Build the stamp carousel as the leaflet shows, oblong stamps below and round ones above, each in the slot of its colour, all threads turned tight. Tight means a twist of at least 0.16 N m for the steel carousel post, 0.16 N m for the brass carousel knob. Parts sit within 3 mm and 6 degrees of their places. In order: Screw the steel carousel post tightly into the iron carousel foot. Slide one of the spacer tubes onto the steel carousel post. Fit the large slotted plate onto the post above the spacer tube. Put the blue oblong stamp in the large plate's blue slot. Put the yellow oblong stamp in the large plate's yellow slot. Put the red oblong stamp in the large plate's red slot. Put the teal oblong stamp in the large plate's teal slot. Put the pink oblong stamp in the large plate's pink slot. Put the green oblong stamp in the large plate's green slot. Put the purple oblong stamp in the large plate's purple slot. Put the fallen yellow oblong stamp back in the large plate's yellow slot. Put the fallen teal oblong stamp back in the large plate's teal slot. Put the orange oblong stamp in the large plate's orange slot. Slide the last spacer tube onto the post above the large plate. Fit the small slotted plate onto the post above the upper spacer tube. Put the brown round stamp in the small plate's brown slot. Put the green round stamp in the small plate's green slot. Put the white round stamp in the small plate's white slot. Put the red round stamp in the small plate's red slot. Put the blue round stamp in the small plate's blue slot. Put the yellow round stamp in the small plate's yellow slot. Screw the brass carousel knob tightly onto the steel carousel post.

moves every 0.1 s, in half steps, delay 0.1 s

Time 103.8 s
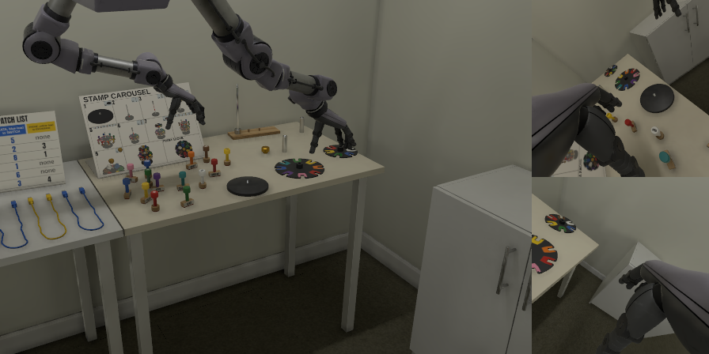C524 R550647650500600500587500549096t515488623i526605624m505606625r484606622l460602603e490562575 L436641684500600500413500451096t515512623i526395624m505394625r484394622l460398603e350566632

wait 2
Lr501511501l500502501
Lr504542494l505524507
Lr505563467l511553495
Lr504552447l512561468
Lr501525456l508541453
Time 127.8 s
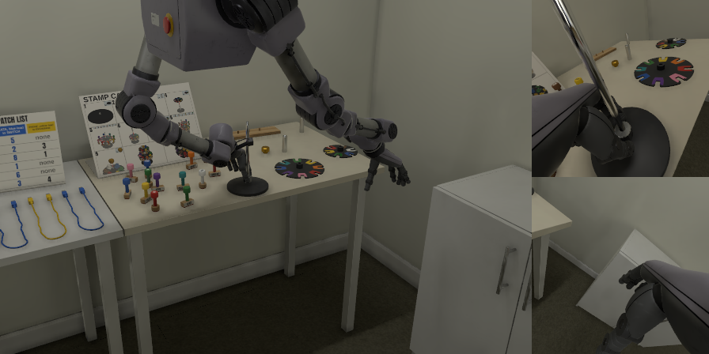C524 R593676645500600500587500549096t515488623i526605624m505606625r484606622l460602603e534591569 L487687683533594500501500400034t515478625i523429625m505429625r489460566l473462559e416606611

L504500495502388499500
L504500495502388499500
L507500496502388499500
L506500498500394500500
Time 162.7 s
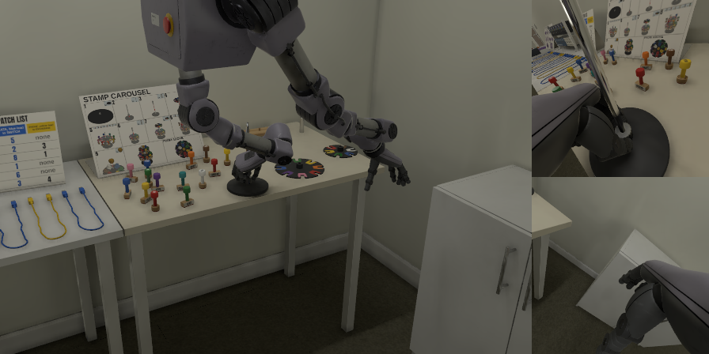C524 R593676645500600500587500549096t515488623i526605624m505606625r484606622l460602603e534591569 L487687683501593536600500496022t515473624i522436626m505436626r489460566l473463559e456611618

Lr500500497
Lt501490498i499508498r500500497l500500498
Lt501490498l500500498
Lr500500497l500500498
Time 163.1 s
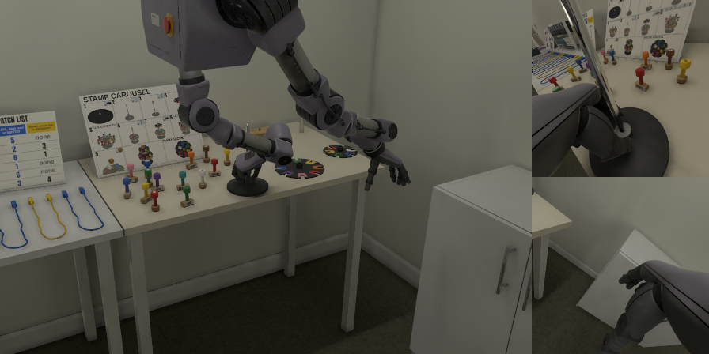C524 R593676645500600500587500549096t515488623i526605624m505606625r484606622l460602603e534591569 L487687683501593536600500496021t515472624i522436626m505436625r489460561l473463556e456611618

Ll500500498
L500502500500514500500r500499497l500499498
L498502501500536500500
L497502502499562498500
L495502503499586498500r500499499l500499498
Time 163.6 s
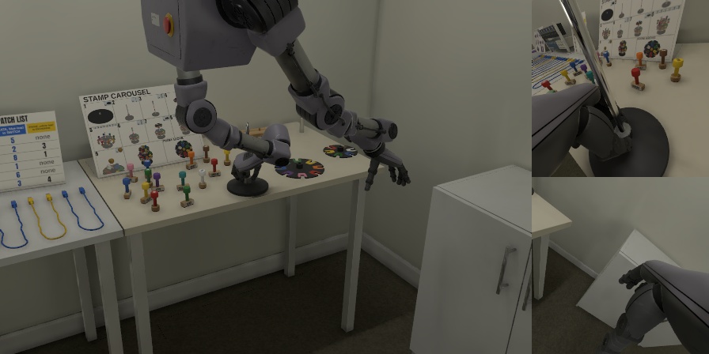C524 R593676645500600500587500549096t515488623i526605624m505606625r484606622l460602603e534591569 L487688683505593536599500484021t515472624i522436626m505436625r488459558l473462553e453612615

L495502503500598500500
L495502503500604500500
L496502505502606499500r500499499l500499499
L499502506502604499500
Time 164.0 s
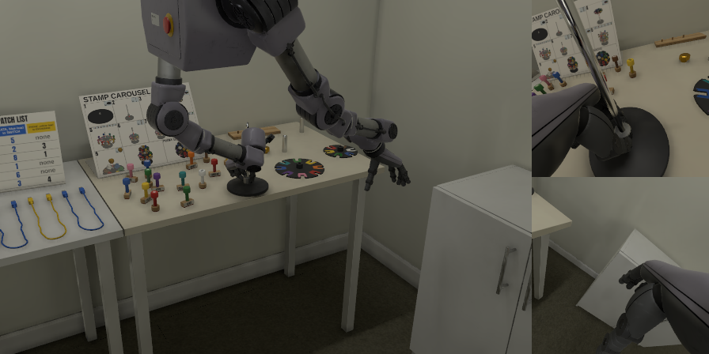C524 R593676645500600500587500549096t515488623i526605624m505606625r484606622l460602603e534591569 L487688683526594524568500426021t515472624i522436626m505436625r488458557l472461551e433610608

L499502506500606500500
L499502506499604498500
L500500504499590498500
L500500504500568500500
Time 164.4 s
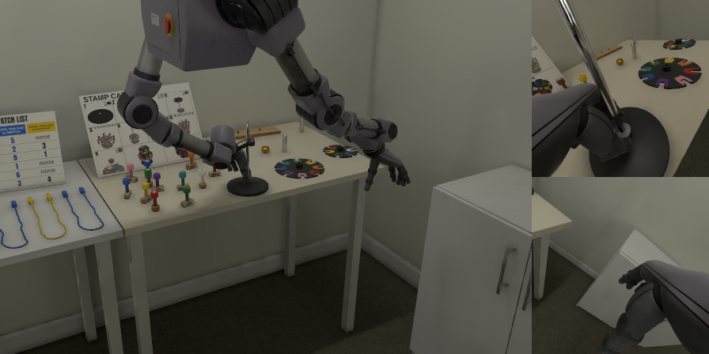C524 R593676645500600500587500549096t515488623i526605624m505606625r484606622l460602603e534591569 L487688683535594499498500400021t515472624i522436626m505436625r488457556l472460551e414606614

L502502503500556500500
L501502502500552500500
L501500502500552500500
L501502502500552500500
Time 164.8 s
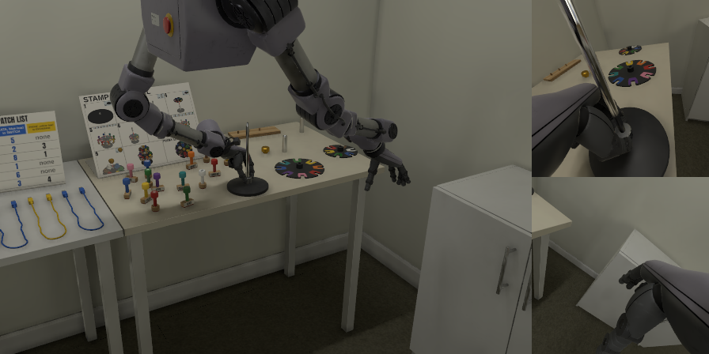C524 R593676645500600500587500549096t515488623i526605624m505606625r484606622l460602603e534591569 L487688683532593485460500409021t515472624i522436626m505436625r488457556l472460551e408603622

L501502502500554500500
L503502501498552501500
L504502502498562501500
L504502502498576501500
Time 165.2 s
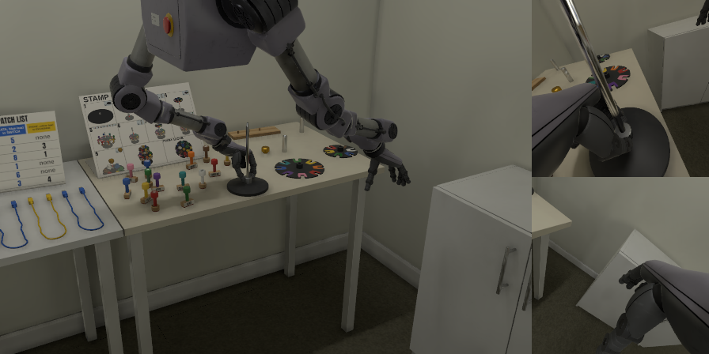C524 R593676645500600500587500549096t515488623i526605624m505606625r484606622l460602603e534591569 L487688683524594474425500434021t515472624i522436626m505437625r488457556l472460551e405601635

L504502502498586501500
L506500501498596501500
L504500500500594500500
L504500500498578501500
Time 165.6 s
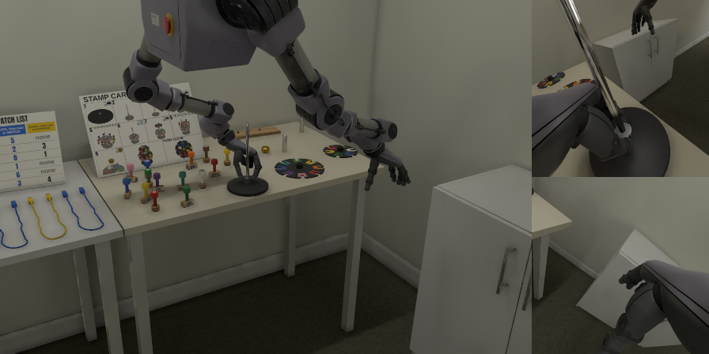C524 R593676645500600500587500549096t515488623i526605624m505606625r484606622l460602603e534591569 L487688683504594465401500488021t516473624i522437626m505437624r488457556l472460551e413599652

L503500498498552501500
L502500499498526501500
hold
hold
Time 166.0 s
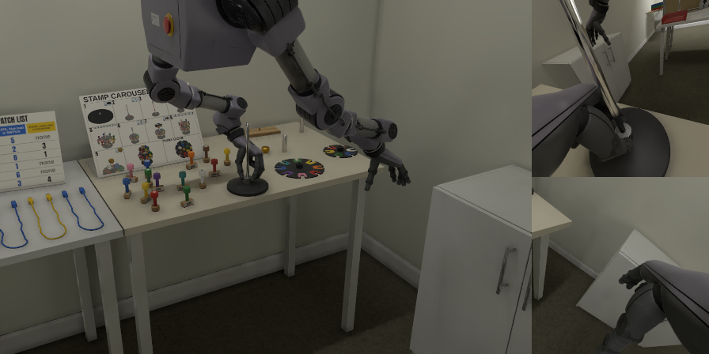C524 R593676645500600500587500549096t515488623i526605624m505606625r484606622l460602603e534591569 L488688683491594466404501528021t515473624i522437626m505437625r488457556l472460551e425601658

hold
Lt501479493i499512496m500506498r500500501l500500501
L500504500t503466486i499518493m500513495
L500508500500502500500t504461482i498521491m500515493
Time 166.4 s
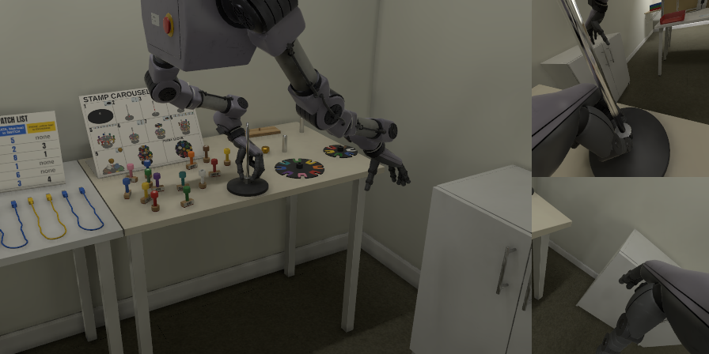C524 R593676645500600500587500549096t515488623i526605624m505606625r484606622l460602603e534591569 L488688683490593466404500528020t515472624i522437626m505437625r488457556l472460551e425601658

L500506500500508500500t505461482i498523491m500517493
L500506500501514502500t505461481r500500499
L500506500501522502500l500500499
L502506499501530502500
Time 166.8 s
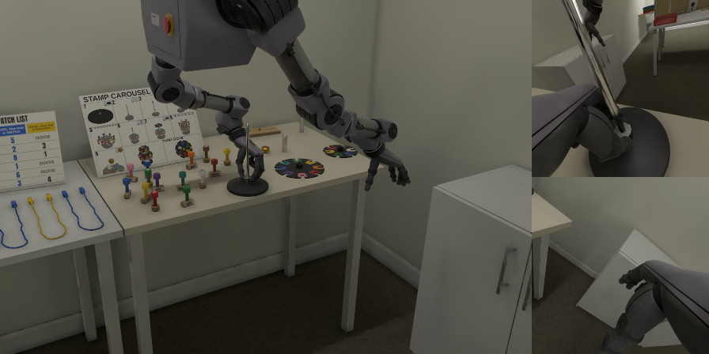C524 R593676645500600500587500549096t515488623i526605624m505606625r484606622l460602603e534591569 L488688683488593466406500535019t515471624i522437626m505438625r488457556l472460552e427601658

L502506499501534502500
L502506499501534502500
L502506499501534502500
L501506497501534502500
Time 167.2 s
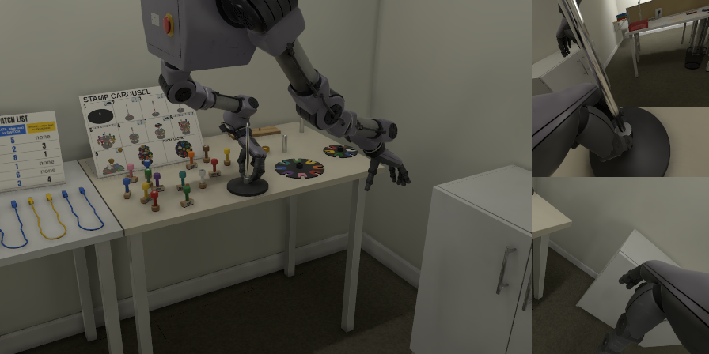C524 R593676645500600500587500549096t515488623i526605624m505606625r484606622l460602603e534591569 L488688683481593470415500553019t517471624i522437626m505438625r488457556l472460551e436602660

L501506497501534502500
L501506497501534502500
L501504497499534503500t500461481m500515493
L501504497499534503500
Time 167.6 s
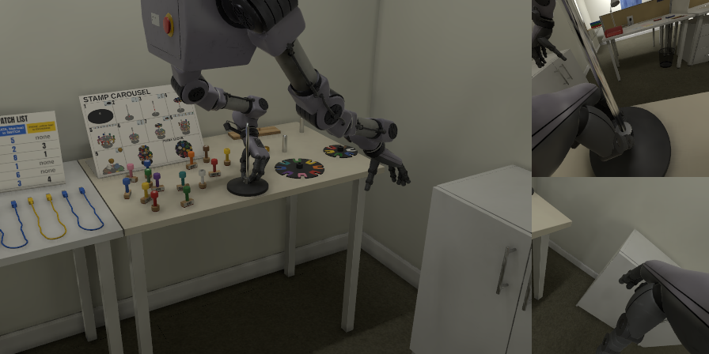C524 R593676645500600500587500549096t515488623i526605624m505606625r484606622l460602603e534591569 L488688683474594476433501574019t519471624i522437626m505438624r488457556l472460551e445602660

L499504498501528502500
L499504498501522502500
L499504498
L499504498501506502500t498461482
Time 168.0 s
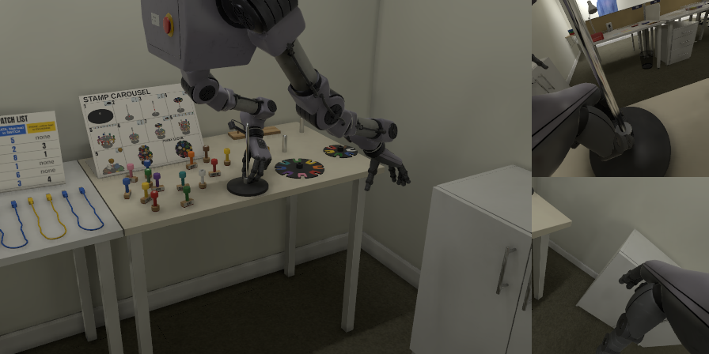C524 R593676645500600500587500549096t515488623i526605624m505606625r484606622l460602603e534591569 L488688683470593480446501584019t519471624i522437626m505438624r488457556l472460551e453602660

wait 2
Lt498479493i499512496m500508497
Lt501500500i500501500m500501500
Lt500501500i500499500m500499500
hold
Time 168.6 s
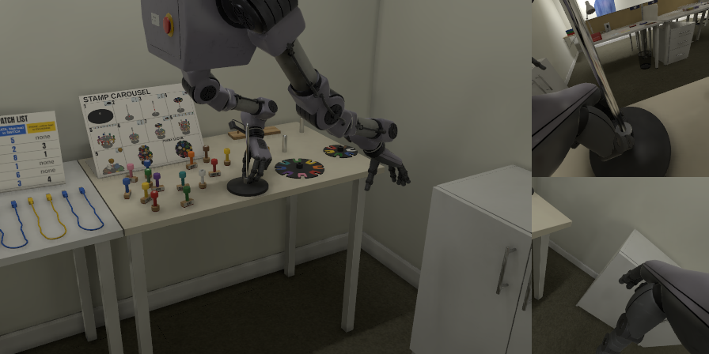C524 R593676645500600500587500549096t515488623i526605624m505606625r484606622l460602603e534591569 L488688683470593481447500585019t519472624i522437626m505439624r488457556l472460551e453602660

Lt499500499i500499499m500498500
Lm500498500
Lt499504500i500495500m500495501
Lt497507500i501491500m500489501r500502505l500501504
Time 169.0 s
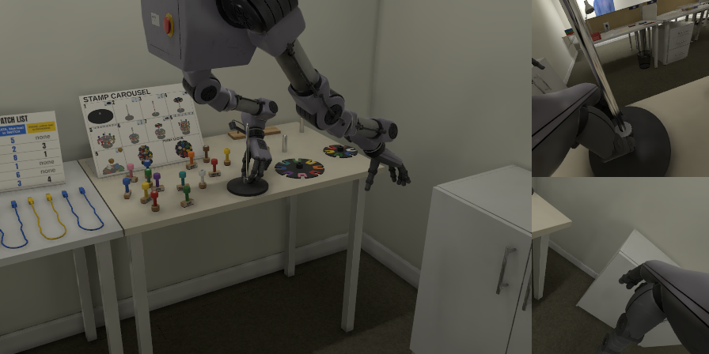C524 R594676645500600500587500549096t515488623i526605624m505606625r484606622l460602603e534591569 L488689683469593481448500585024t519474624i522435625m505436624r488457556l472460551e454602660

Lt496506500i501492500m500489501r500501505l500501505
Lt497503500i500496500m500494500r500500506l500501506
Lt498500500m500499500r500501506l500501505
Li500501500m500502500
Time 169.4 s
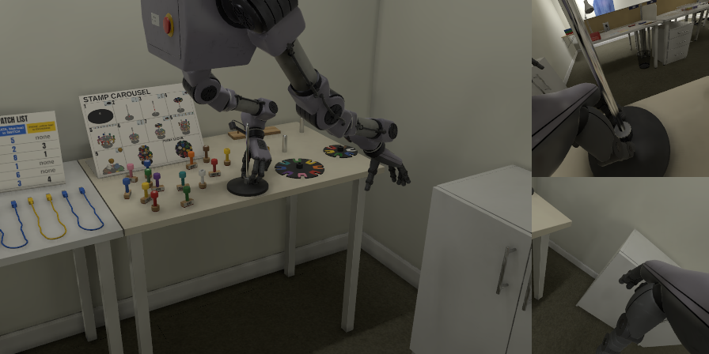C524 R594676645500600500587500549096t515488623i526605624m505606625r484606622l460602603e534591569 L488689683469593481448500585039t516480624i523426625m505425625r488459561l473461555e454602660

L504492507500488500500l500501502
L512476516500468500500l500501501
L512468526500444500500r500500501
L504468533500420500500
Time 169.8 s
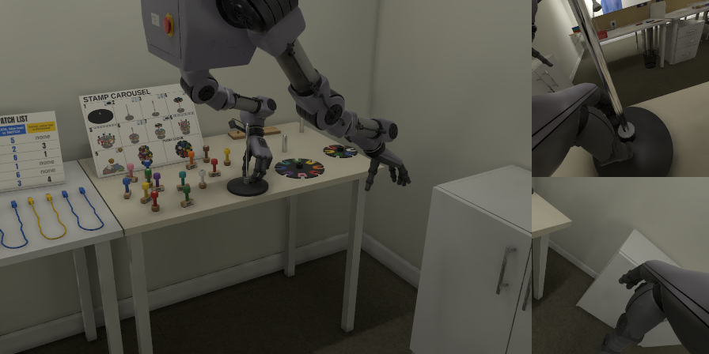C524 R594676645500600500587500549096t515488623i526605624m505606625r484606622l460602603e534591569 L489686685471593478439500579038t515480624i523427625m505427625r489460565l473462559e450602661

L497470535500416500500
L495468537499430498500
L498476527499454498500
L499488513499478498500
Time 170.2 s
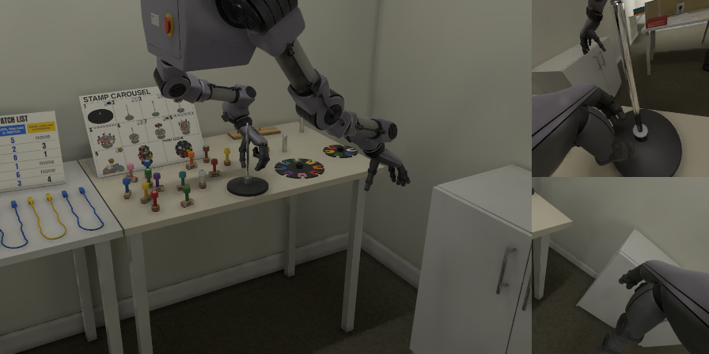C524 R593676645500600500587500549096t515488623i526605624m505606625r484606622l460602603e534591569 L490680691486593467407499536037t515480624i523427625m505427625r489460566l473463559e429599664

hold
hold
hold
hold
hold
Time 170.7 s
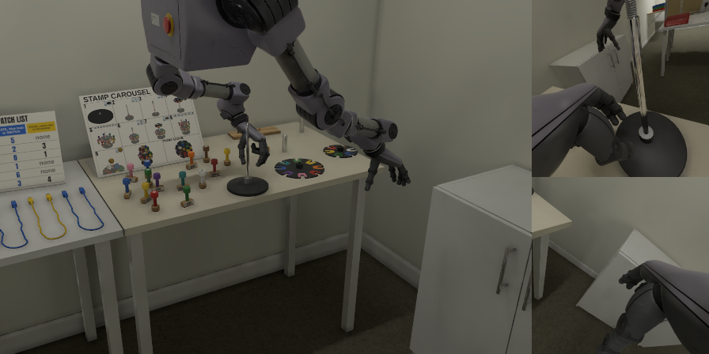C524 R594676645500600500587500549096t515488623i526605624m505606625r484606622l460602603e534591569 L490678693490593465404500527037t515480624i523427625m505427625r489460566l473463559e425597665

L499502503
hold
hold
hold
L506494525507492500500t500499500i500502500m500501500
